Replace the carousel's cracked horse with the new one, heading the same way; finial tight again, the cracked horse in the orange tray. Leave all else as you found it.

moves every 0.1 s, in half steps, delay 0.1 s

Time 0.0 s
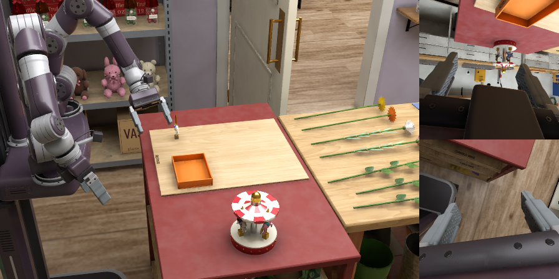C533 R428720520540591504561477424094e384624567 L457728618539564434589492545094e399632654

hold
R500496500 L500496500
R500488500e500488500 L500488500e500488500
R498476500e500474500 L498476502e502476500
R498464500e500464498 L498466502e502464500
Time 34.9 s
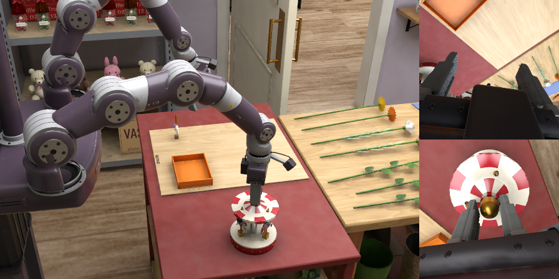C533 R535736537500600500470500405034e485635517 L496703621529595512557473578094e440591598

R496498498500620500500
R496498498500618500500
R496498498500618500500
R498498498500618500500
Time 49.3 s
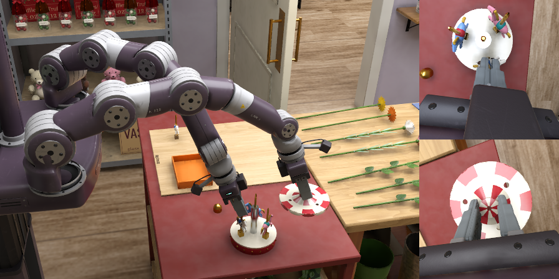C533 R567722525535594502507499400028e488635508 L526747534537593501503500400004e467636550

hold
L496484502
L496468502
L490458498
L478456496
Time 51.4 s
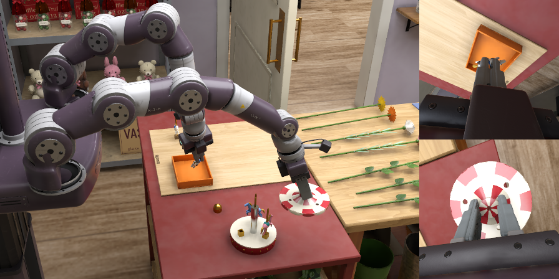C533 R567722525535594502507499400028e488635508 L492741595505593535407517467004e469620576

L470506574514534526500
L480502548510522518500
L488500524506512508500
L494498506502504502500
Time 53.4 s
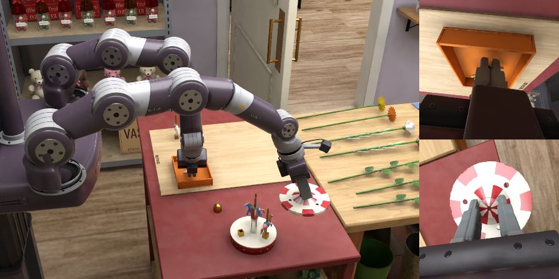C533 R567722525535594502507499400028e488635508 L486767607496589545400499493006e476647581

hold
hold
hold
hold
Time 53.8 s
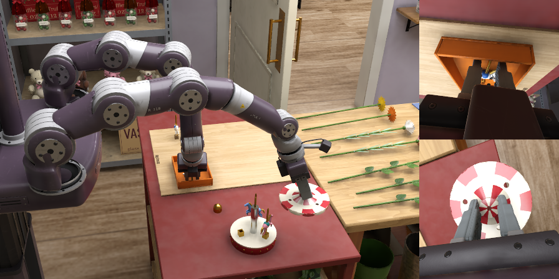C533 R567722525535594502507499400028e488635508 L486770606496590544400499493024e477649580

hold
L498466494
L498430490500500498526
L496410494498494494500
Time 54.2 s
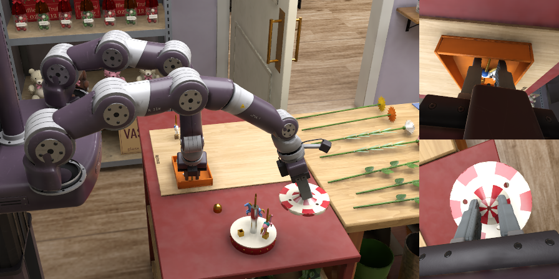C533 R567722525535594502507499400028e488635508 L486769606496590544400499493024e476646580

L490406506496486490500
L480430544492466478500
L472458580488448468500
L466476598484440464500e460468604
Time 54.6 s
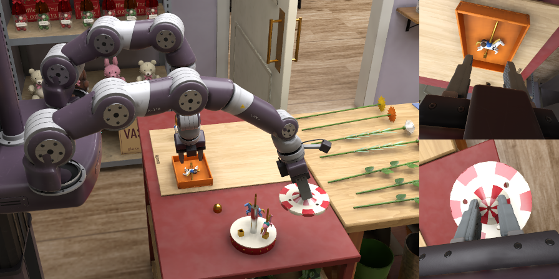C533 R567722525535594502507499400028e488635508 L486750606500591542401506486050e471628584

L466482600482440462500e456472606
L464482596480438464500
L464480596478436466500
L466480596476438468500
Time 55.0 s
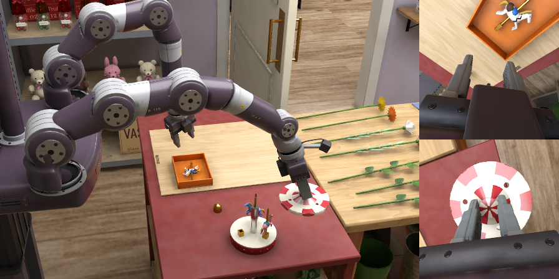C533 R567722526535594501507499400028e488636508 L478745630510595530427528437050e460621607

L466480596476438470500
L464480596474436472500
L464482594472436474500
L466482592470438476500
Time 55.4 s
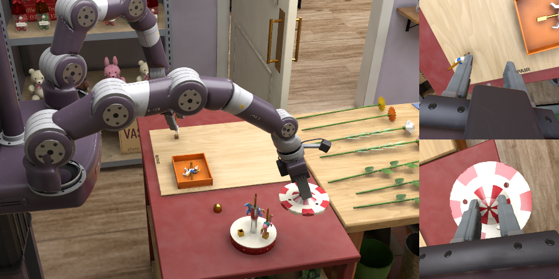C533 R567722526535594501507499400028e488636508 L472741651521596519472524407050e438622620

L468482590470442478500
L474486570476454484500
L482490546484470490500
L490492522492484496500
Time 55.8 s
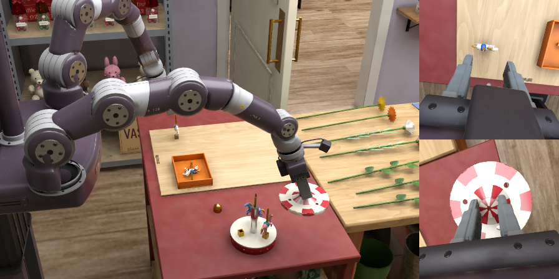C533 R567722526535594501507499400028e488636508 L465738669530595509515504401050e428625631

L496496504
hold
hold
hold
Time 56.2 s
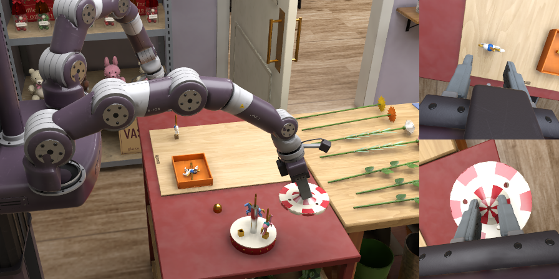C533 R567722526535594501507499400028e488636508 L464738672531595507523500403050e427625634

hold
hold
L498496496
hold
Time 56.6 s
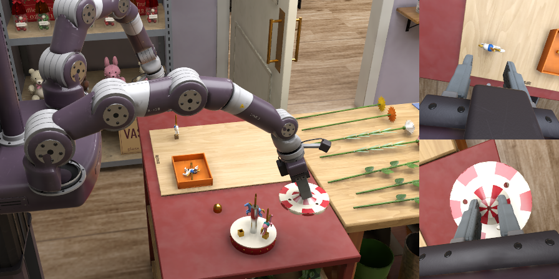C533 R567722526535594501507499400028e488636508 L464738673531595507522500403050e427625634

hold
hold
hold
L510520498500500498478
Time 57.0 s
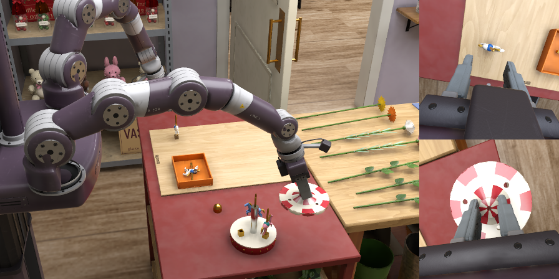C533 R567722526535594501507499400028e488636508 L464737672531595508522500403050e427625633

L522542500
L522550500
L520548500
L516546500500498498500
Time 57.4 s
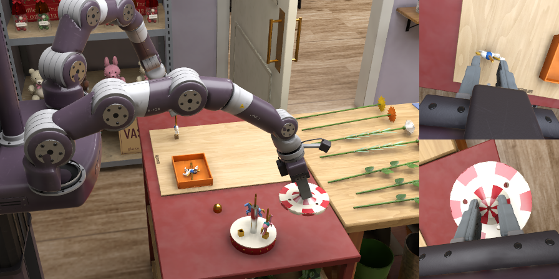C533 R567722526535594501507499400028e488636508 L469746673532595507522500403028e430632636

L512538500
L506522498
hold
hold
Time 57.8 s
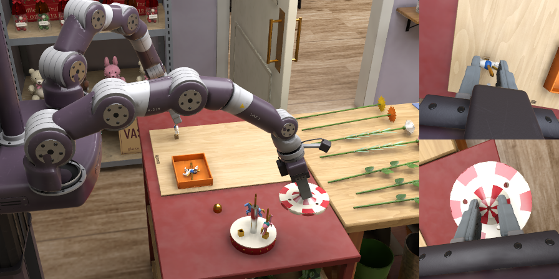C533 R567722526535594501507499400028e488636508 L471753673532594507523500403028e433640637

L498496498500500500472
hold
hold
hold
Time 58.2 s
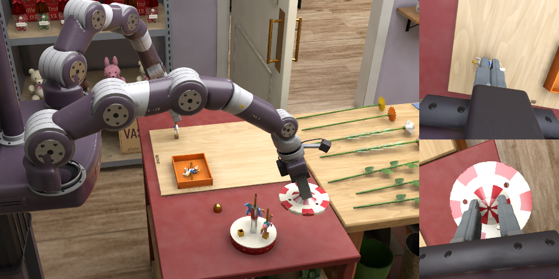C533 R567722526535594501507499400028e488636508 L471753673532594507523500403004e433640637

L498498496
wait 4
L498498496
hold
hold
L498482496
L498466496
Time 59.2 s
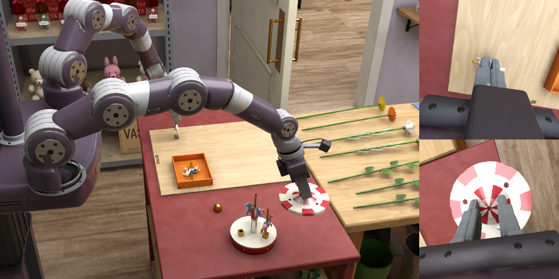C533 R567722526535594501507499400028e488636508 L471753673532594508523500403004e433640637

L498460496
L498466496
L498480498
hold
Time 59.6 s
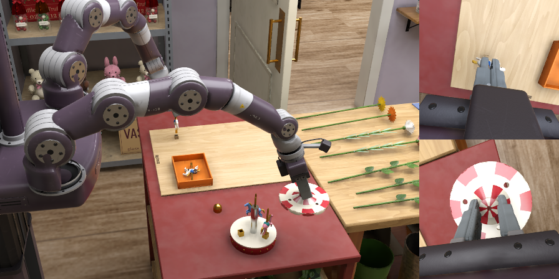C533 R567722526535594501507499400028e488636508 L471746673532594507523500403004e432633636

hold
hold
L506492468
L516486436
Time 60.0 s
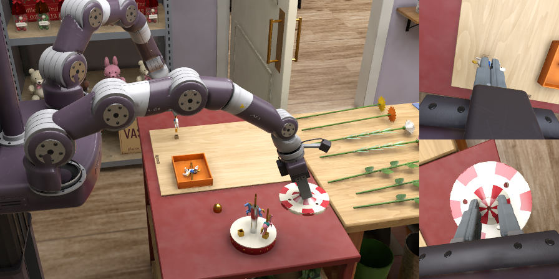C533 R567722526535594501507499400028e488636508 L471746673532594507523499403004e432633636

L522482412500498500500
L526480400500496498500
L528480396500496498500
L526482398498496498500
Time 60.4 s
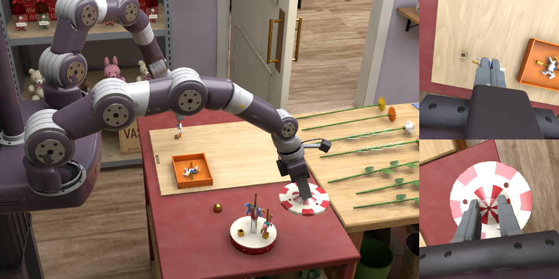C533 R567722526535594501507499400028e488636508 L476743656532594509525500403004e435627625

L526482396498496498500
L528480396
L528480396498498500500
L528482396498496498500
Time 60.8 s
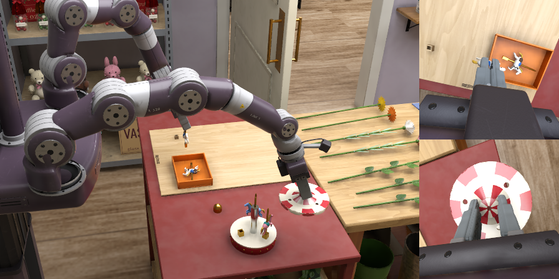C533 R567722526535594501507499400028e488636508 L482739635532594510528501404004e437623609

L528482394498496498500
L528482394498496498500
L528486396
L528490396498498498500
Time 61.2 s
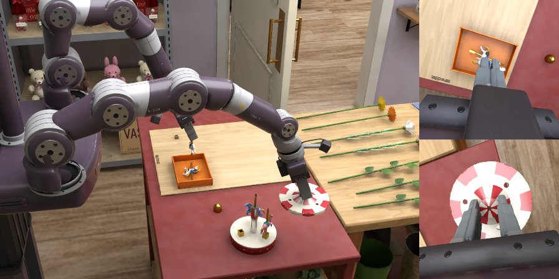C533 R567722525535594501507499400028e488636508 L489735612533594511532501405004e439619595

Re502506500 L530492396498496498500e532492442
Re500508500 L530494396e538492442
L530498394498498500500
L530500392498496498500
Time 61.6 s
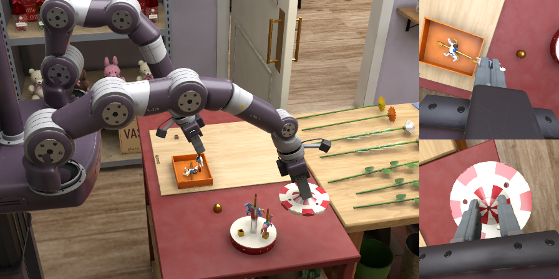C533 R567722525535594501507499400028e487636508 L494734593533594512534501406004e445617582

L528500392498496498500
L528500394498496498500
L528502394
L528502396498498498500
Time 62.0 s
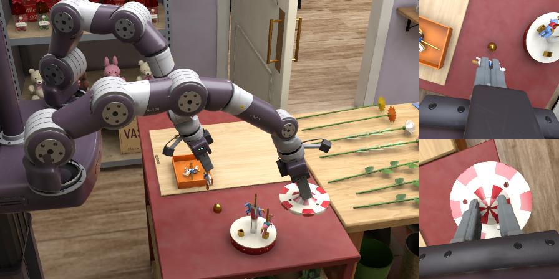C533 R567722525535594502507499400028e487636508 L502734568533593514537501407004e451618567

L530502396498496498500
L530502396498496498500
L530502398500496498500
L534502404
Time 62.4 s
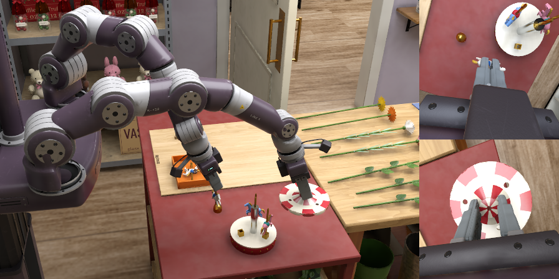C533 R567722525535594502507499400028e487636508 L508735545533593515540500408004e456622553

L554506442498498498500
L572514484
L560522506
L536524514
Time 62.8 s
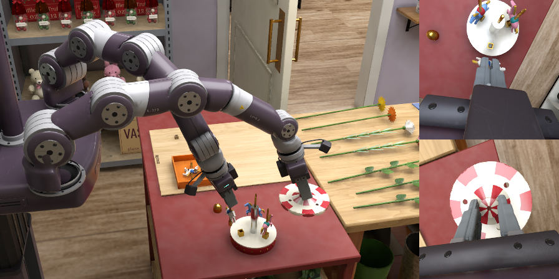C533 R567722525535594502507499400028e487636508 L520737532533593516542501409004e461630545

L516514510
hold
hold
hold
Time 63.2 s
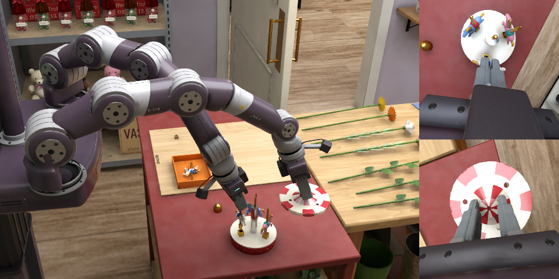C533 R568722525535594502507499400028e487636508 L525741533533593515542500409004e464635546

hold
hold
L498500504
L498500506
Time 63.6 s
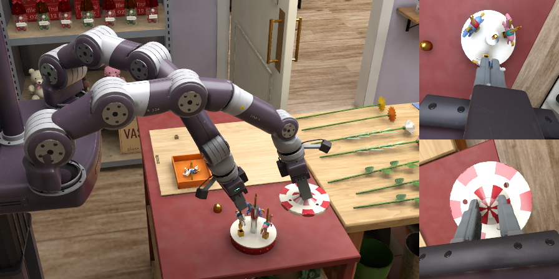C533 R567722525535594502507499400028e487636508 L525741533533593515542500409004e464635546

L496498506
hold
hold
hold
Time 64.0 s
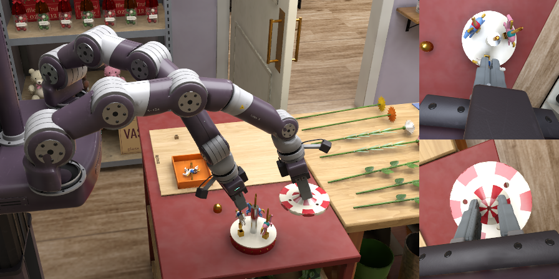C533 R567722525535594502507499400028e487636508 L525741534533593515542500409004e464635547

L498500502
L500504502
L500508502
L500508500
L498506500
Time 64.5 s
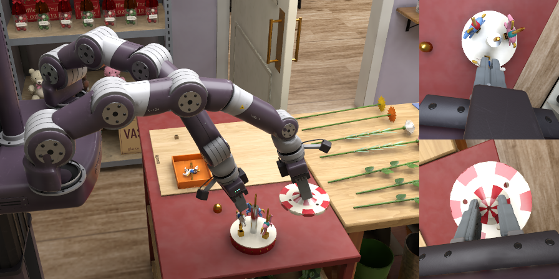C533 R567722525535594502507499400028e487636508 L525743534533593515542500409004e464637547

L496506502
L496508502
L498508502
L498508502
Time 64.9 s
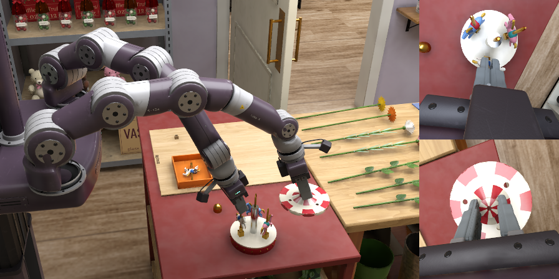C533 R567722525535594502507499400028e487636508 L525745534534593515542500409004e464638546

L498508502
L496508502
L496508500
L496506500
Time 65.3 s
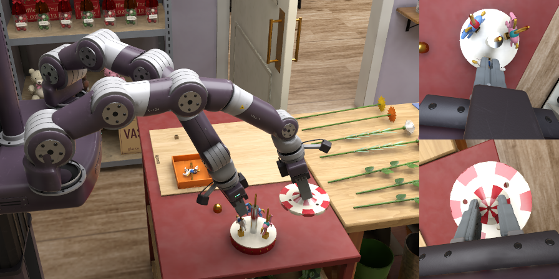C533 R567722525535594502507499400028e487636508 L525747534534593515542500409004e465640546

hold
L496498502500500500500
hold
L496498502500500500524
hold
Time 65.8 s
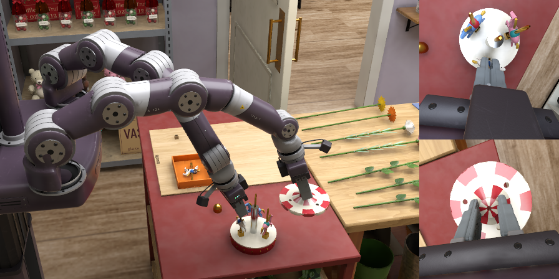C533 R567722525535594502507499400028e487636508 L525748534534593515542500409004e465641546

hold
hold
hold
L492482498
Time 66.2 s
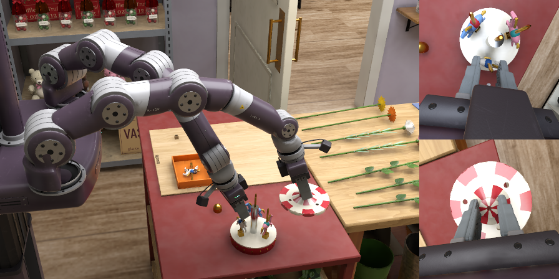C533 R567722525535594502507499400028e487636508 L525748534534593515542500409028e465641546

L482454494500500500540
R480498508500498500500 L464438506502506502540
R456500516500492500500 L448438524504516504540
R434500524500488500500 L438446544506526506526
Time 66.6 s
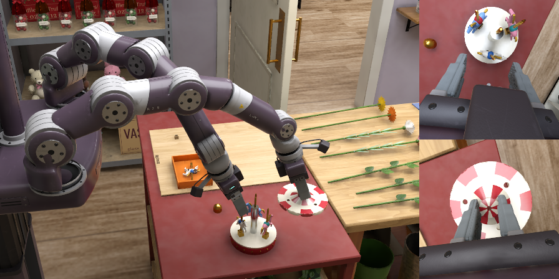C533 R565722526535594502508499400028e487635509 L520738534534593515538501408080e462633546

R420502532500486500500 L432454560506532508500
R414504534500484500500 L428460566506536508500
R412504534500484502500 L430464568508536508500
R418506530500488502500 L428462568508536508500
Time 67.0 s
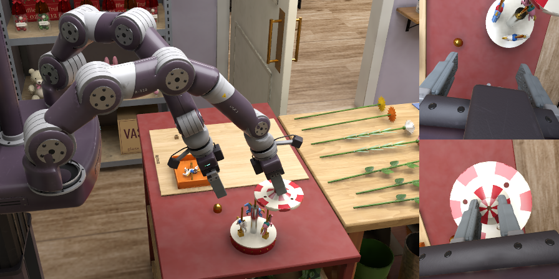C533 R551723531535593506518499402028e480624511 L508729545533594511518505402094e455616554

R432510524500492502500 L428462566508536508500
R454516516 L428464566508536508500
R476522508 L428464566508534506500
R490518504 L428464566508536506500
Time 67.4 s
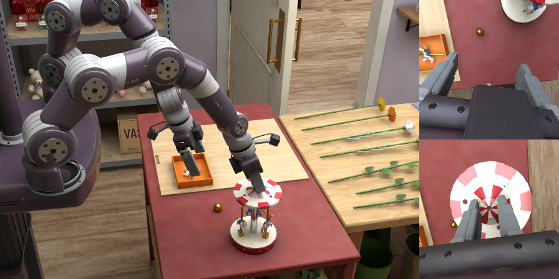C533 R536726537534594508524499403028e475620514 L491720560531595506486511401094e445604565

L430464564508536506500
L430464564508536506500
R498498498 L430464564506536504500
L440470552506530504500
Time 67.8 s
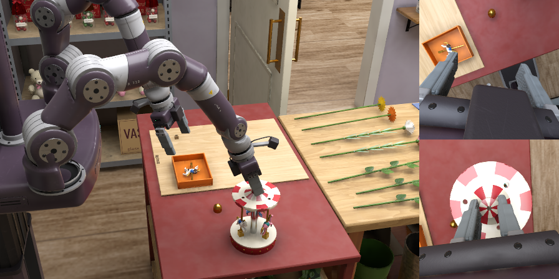C533 R536728537534594508524499403028e475621515 L477712574529596502460514410094e432594576

L456478538506520504500
L474488522504512502500
hold
hold
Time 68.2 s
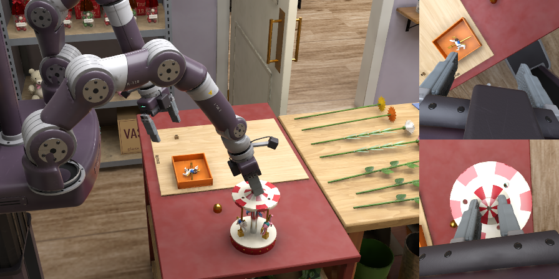C533 R535728537534594508524499403028e475621515 L469708581528596500448515416094e425588581

hold
L496498500
hold
R496498500
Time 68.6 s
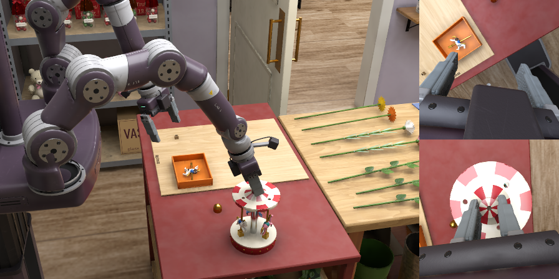C533 R536728537534594508524499403028e475621515 L469708581528596500447515416094e425588581

R496502500
R498508498
R498510498
R498508498
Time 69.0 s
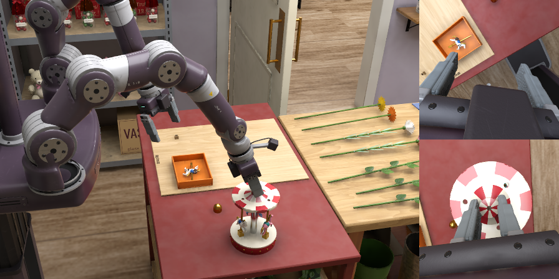C533 R535730537534594508524499403028e475622515 L469708581528596500447515416094e425588581

R498508498
R498508500
R498508500
R498508500
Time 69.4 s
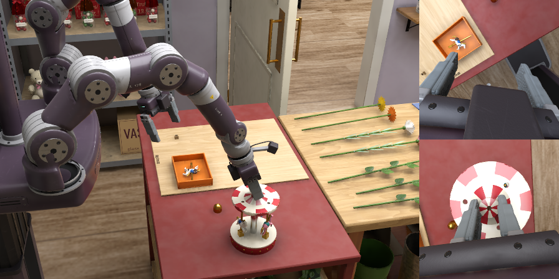C533 R535732537534594508524499403028e476624515 L469708581528596500447515416094e425588581

R498508498
R496510498
R496510500
R498508500
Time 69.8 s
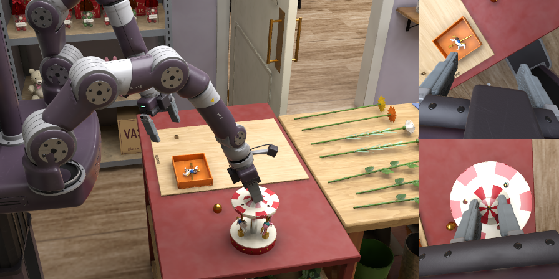C533 R535734537534594508524499403028e476626515 L469708581528596500447515416094e425588581

R498508498
R498508498
R498508500
R498508500
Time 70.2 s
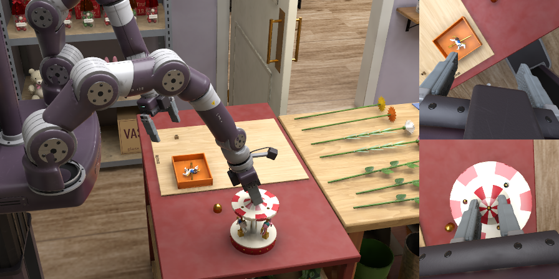C533 R535737537534594508524499403028e477627516 L469708581528596500447515416094e425588581

R496510500
R498508498
R498502498
hold
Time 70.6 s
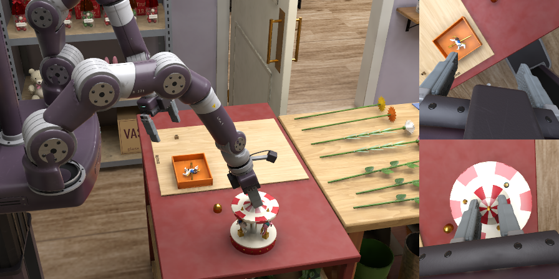C533 R535739537534594508524499403028e478629516 L469708581528596500447515416094e425588581

R498498500
hold
R498500500500500500518
hold
hold
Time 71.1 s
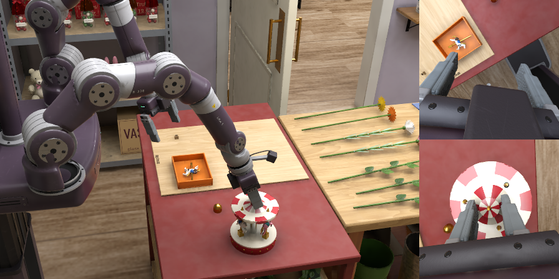C533 R535739537534594508524499403046e478630516 L469708581528596500447515416094e425588581

hold
R498490498
R498466500
R492446506500500502500
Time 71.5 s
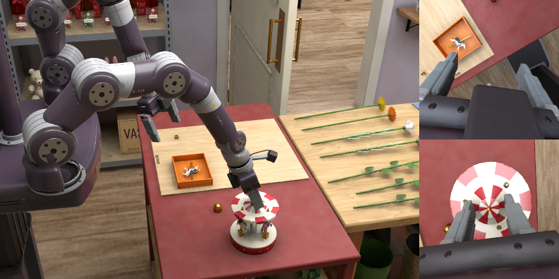C533 R535738537534594508524499403046e478629516 L469708581528596500447515416094e425588581

R470456530498500510500
R450474558496500518500
R440490574494500522500
R436498578494498524500
